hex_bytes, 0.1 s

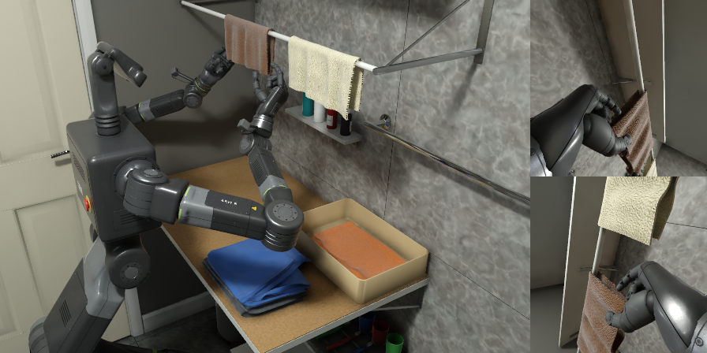R -5 410 1433, -30 -64 71, 88 -47 -5, 25, tips 15 19 125, 15 74 125, 6 43 75, -10 40 66, -22 39 60. L -143 421 1666, 39 -50 -77, -51 58 -64, 24, tips 15 -19 124, 15 -74 125, 6 -43 74, -10 -40 66, -22 -39 60. Base. Camera 1806, 0 46 89, 100 1 0

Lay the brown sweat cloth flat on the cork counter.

7F57E3821800800800BE68008008008008008008008008008008008008008008007E380A82A800800800BF5800800800800800800800800800800800800800800800800800800
